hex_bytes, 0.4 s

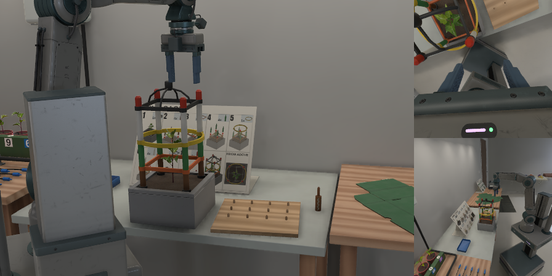R -68 182 1416, 1 100 0, 86 0 -51, 70. Base. Camera 1367, -1 24 97, 100 3 0

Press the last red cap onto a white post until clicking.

done
